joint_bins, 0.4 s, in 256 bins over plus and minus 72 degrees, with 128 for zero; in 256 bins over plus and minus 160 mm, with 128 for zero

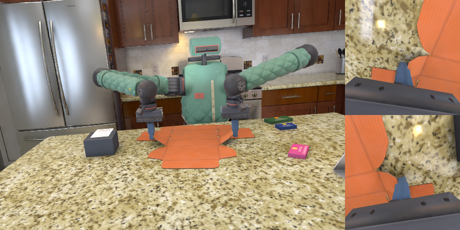R joints 111 43 -109 94 104 -85 48, 842 -246 952, 0 0 -100, -1 -100 0, 0. L joints 114 32 -113 92 -70 80 -126, 843 117 953, 0 0 -100, 0 -100 0, 0. Torso joints 516. Base. Camera 1870 1 1307, -96 -14 -24, -12 99 -8

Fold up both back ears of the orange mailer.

128 119 131 126 131 127 135 0 128 118 131 123 131 129 133 0 128 128 128 128
